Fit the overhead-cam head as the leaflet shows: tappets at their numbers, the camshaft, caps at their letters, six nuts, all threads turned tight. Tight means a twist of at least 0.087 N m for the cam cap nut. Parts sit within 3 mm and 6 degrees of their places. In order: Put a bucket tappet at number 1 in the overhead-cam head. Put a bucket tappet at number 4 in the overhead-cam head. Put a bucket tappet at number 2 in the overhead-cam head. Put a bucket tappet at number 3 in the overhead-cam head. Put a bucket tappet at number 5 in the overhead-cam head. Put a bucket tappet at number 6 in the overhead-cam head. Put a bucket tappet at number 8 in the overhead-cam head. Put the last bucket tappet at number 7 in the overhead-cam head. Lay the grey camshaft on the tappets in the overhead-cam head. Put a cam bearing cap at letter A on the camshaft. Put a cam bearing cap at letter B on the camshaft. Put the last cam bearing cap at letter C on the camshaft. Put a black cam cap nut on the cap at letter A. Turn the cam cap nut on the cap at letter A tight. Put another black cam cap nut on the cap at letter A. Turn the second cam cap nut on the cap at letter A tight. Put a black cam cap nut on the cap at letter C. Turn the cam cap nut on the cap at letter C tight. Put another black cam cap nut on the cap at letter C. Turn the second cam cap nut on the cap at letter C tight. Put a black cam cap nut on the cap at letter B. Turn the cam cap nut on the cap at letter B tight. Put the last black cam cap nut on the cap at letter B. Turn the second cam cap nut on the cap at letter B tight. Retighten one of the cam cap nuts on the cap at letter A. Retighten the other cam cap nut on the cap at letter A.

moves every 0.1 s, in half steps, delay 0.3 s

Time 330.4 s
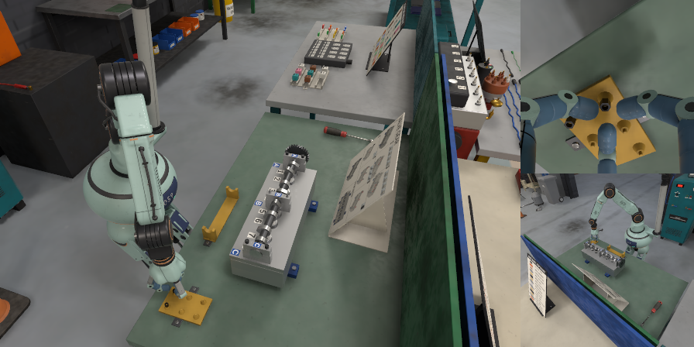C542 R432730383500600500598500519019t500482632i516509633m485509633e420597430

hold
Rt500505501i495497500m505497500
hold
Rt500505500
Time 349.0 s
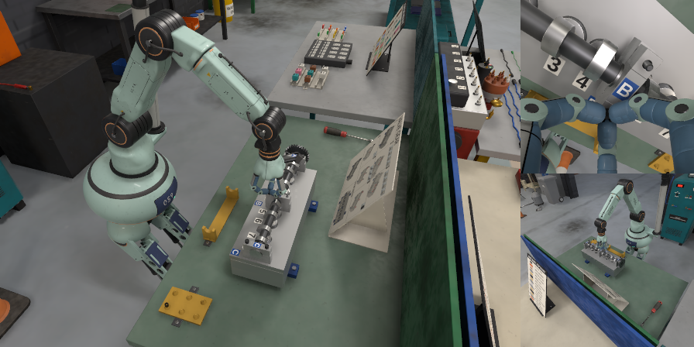C542 R501693445501600500456501410005t500489632i509505632m491505632e434582471

R500498500500620500500t500502499i498499499m503499498
R500498500500610500500t500499500i501500500m499500500
R500498500500570500500t500497500i503501500m497501500
R500500500500518500500t500496500i503502500m497501500
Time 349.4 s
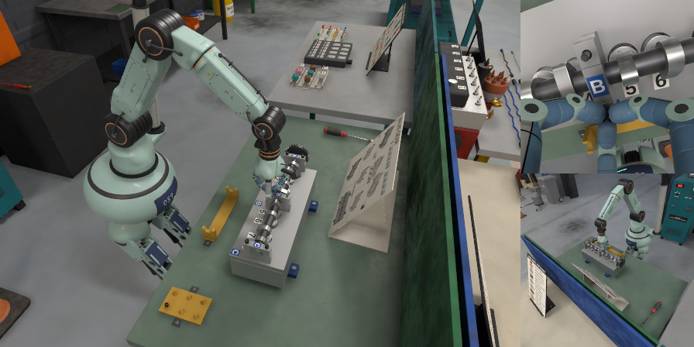C542 R501693445501600500402501478006t500489632i509506632m491505632e434582472

R500500500500456500500i502502499
R500500500500406500500t500499500i501501500
R500500500500386500500i501501500m498501500
R500500500500382500500t500499500
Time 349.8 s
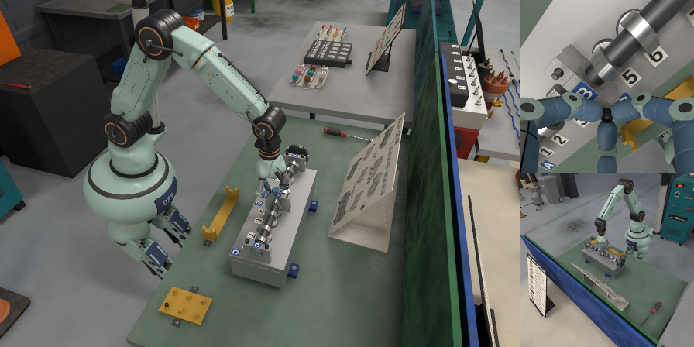C542 R501693445501600500400501494013t500485632i512507632m488507633e434582472

R500500500500380500500
R500500500500380500500i501500501
R500500500500382500500
R500500500500380500500
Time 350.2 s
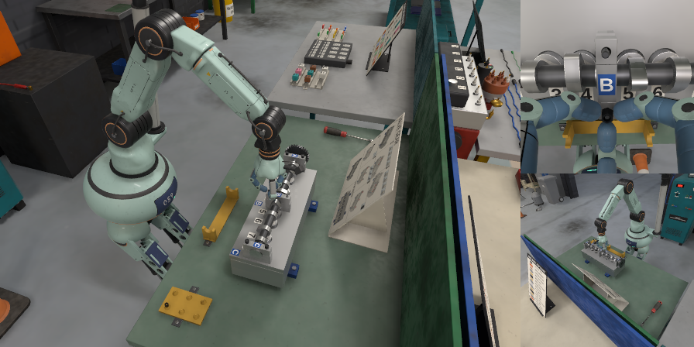C542 R501693445501600500440501420015t500484632i513508632m486508633e434582472

R499500499500380500500
R499500499499382501500
R500500500499382501500
R501500501500382500500
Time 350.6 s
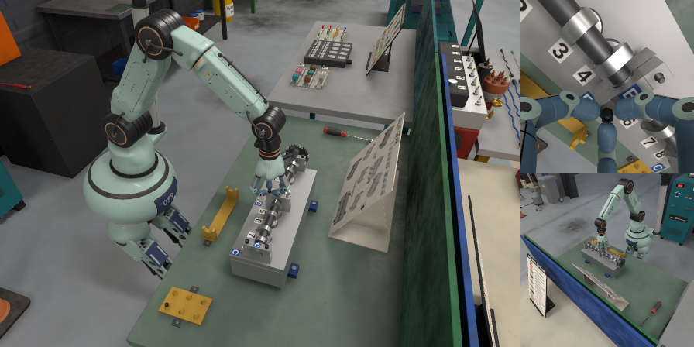C542 R501693445501600500525500403016t500484632i514508633m486508633e434582472

R500502500500382500500
R500500500500382500500
R500500500500380503500
R500500500499380501500
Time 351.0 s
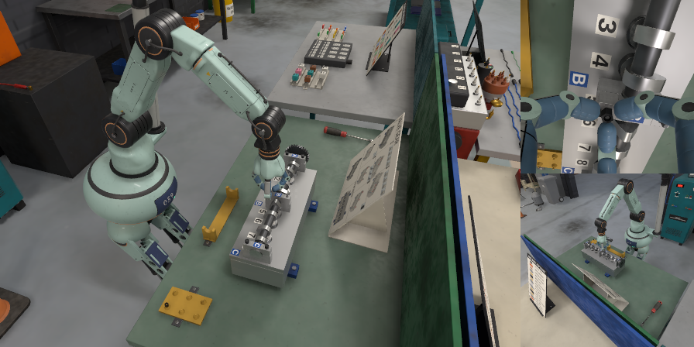C542 R501693445501600500591499458016t500484632i514508633m486508633e434582472

R500500500500380500500
R500500500500384500500
R500500500500384500500
R500500500499382501500
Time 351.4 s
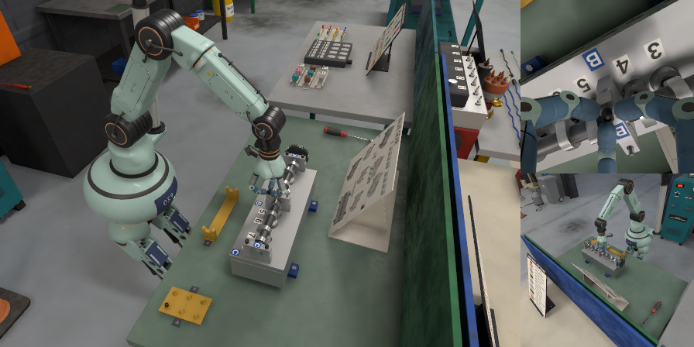C542 R501693445501600500589499545016t500484632i514508633m486508633e434582472

R500500500499380501500
R500500500500380500500t500505501i495497500m505498500
R500500500500382500500
R500500500500390500500t500505500
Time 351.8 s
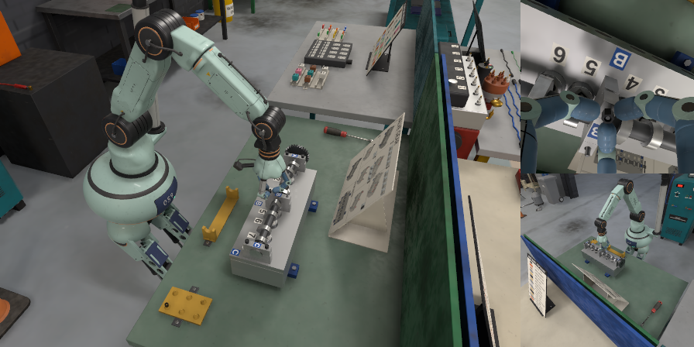C542 R501693445501600500522500598016t500484632i514508633m486508633e434582472

R500500500500430500500i499500500m500500499
R500500500500482500500t500503498i496498497m504498497
R500500500500544500500t500505496i492495494m508495494
R499500501500594500500t500507494i489493491m511494492
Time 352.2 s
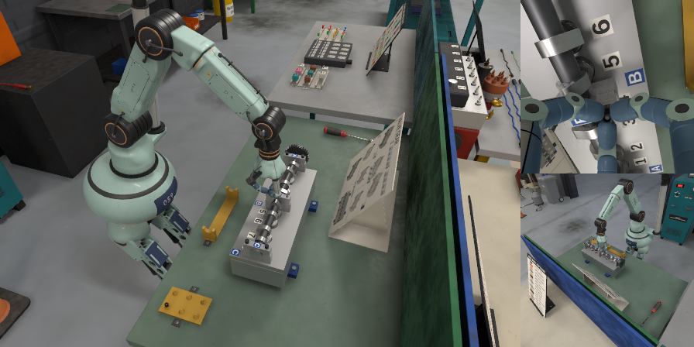C542 R501693445501600500453500588008t500488633i510506633m489506633e434582471

R500500500500616500500
R500498500500620500500
R500498500500618500500i491494493
R500498500500618500500t500506496
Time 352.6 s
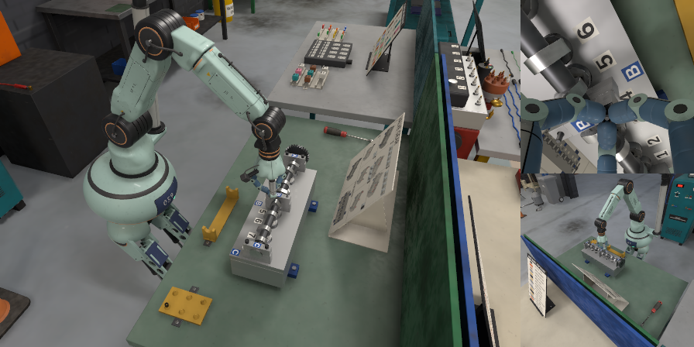C542 R501693445501600500504500600005t500489632i509505632m490505632e434582471

R500498500500620500500
R500498500500618500500
R500498500500620500500
R499498499500618500500
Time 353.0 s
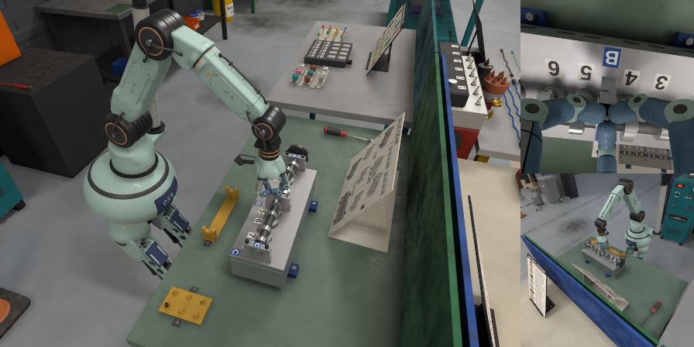C542 R501693445501600500580500560005t500490632i509505632m490505632e434582472

R499498499501620499500
R499498499500618497500
R499498499500618500500
R499498499500618500500
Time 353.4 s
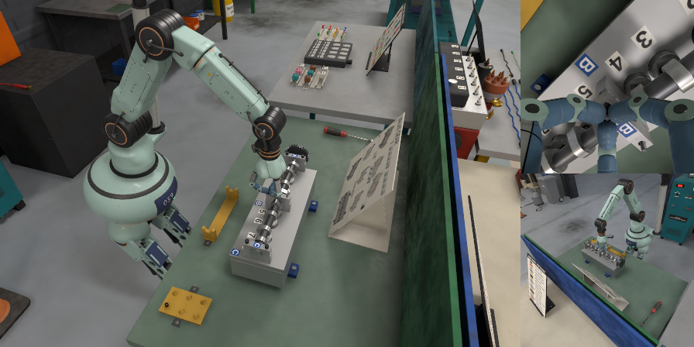C542 R501693445500600500599500486005t500490632i509505632m490505632e434582472

R499498499500620500500
R499498501500620500500
R499498501500618500500
R499498499501618499500
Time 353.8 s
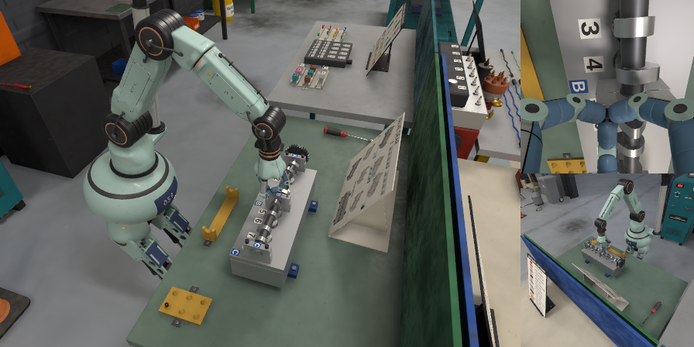C542 R501693445501600500541499409005t500489632i509505632m491505632e434582472

R500498500501620499500
R499498501500618500500
R499498501500620500500
R500498500500618500500t500505496i492496494m507496495
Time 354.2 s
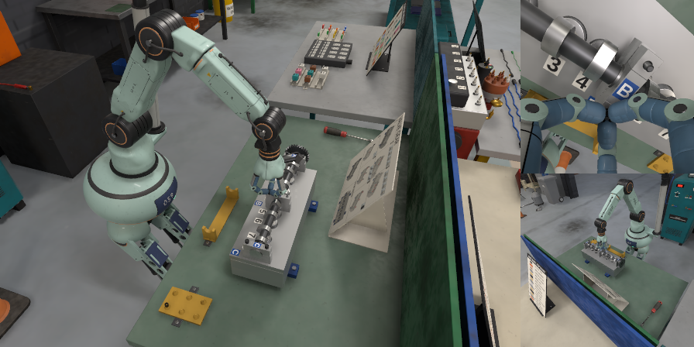C542 R501693445501600500456501410005t500489632i509505632m491505632e434582471

R500498500500618500500t500502499i497498498m502499499
R500498500500612500500t500499500i501500500m499500500
R500498500500568500500t500497500i503502500m497502500
R499498501500524500500t500496500i503502500
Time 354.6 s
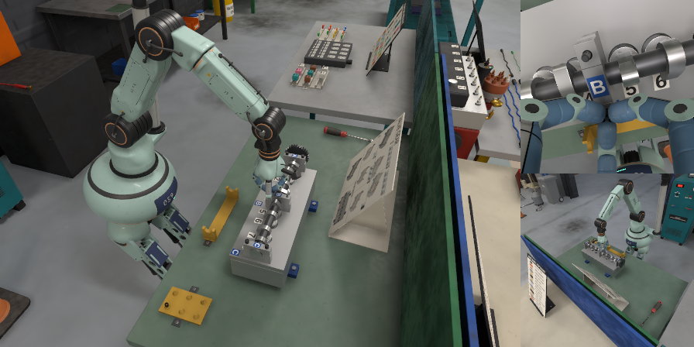C542 R501693445501600500402501478006t500489632i509505632m490505632e434582471

Rm498501499
R500500500i502501500m499501500
Ri502501500m499501500
Ri501501500
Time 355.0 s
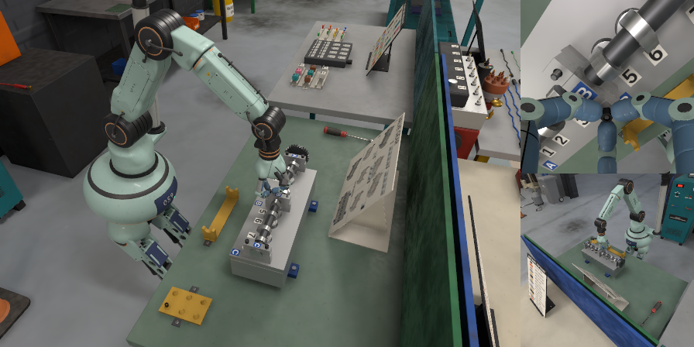C542 R501693445501600500400501509013t500485633i512507633m488507632e434582472

R500500500500492500500
R500500500500452500500m499500501
R500500500500408500500
R500500500500386500500
R500500500500382500500
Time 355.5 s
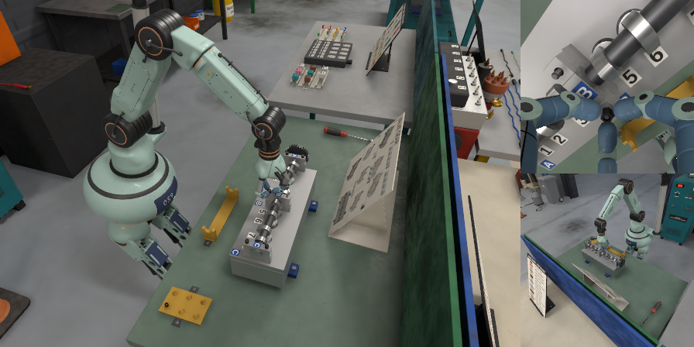C542 R501693445501600500400501494015t500485632i514508633m487508632e434582471

R500500500499382499500
R500500500499380499500
R500500500499380501500
R500500500499380501500
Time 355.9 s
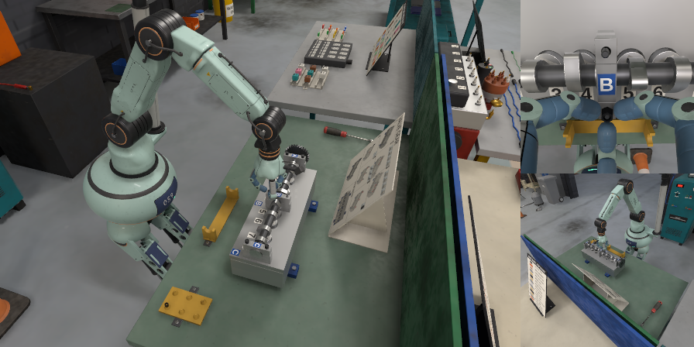C542 R501693445501600500440501420015t500484632i514508633m486508633e434582472

R500500500500382500500
R500500500501382501500
R500500500501380501500
R500500500500382500500
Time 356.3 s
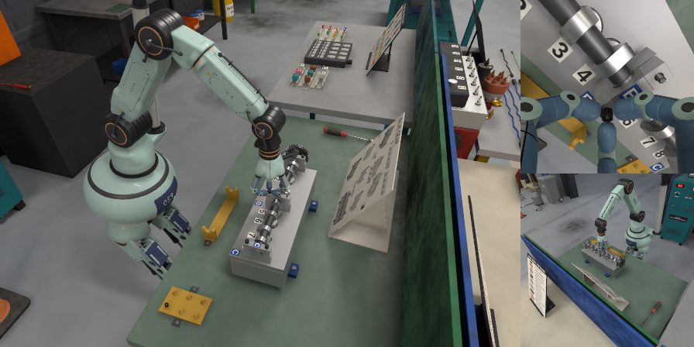C542 R501693445501600499514499401015t500484632i514508633m486508633e434582472

R500500500500382500500
R500500500500380500500
R500500500500382500500
R500500500499382501500
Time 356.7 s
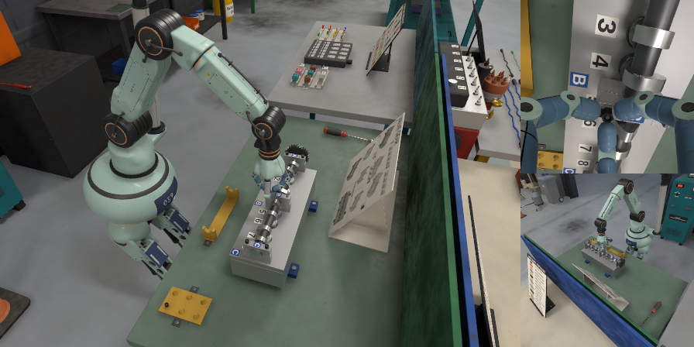C542 R501693445501600500591499459015t500484632i514508633m486508633e434582472

R500500500499380501500
R500500500500382500500
R500500500500380500500
R500500500500380500500
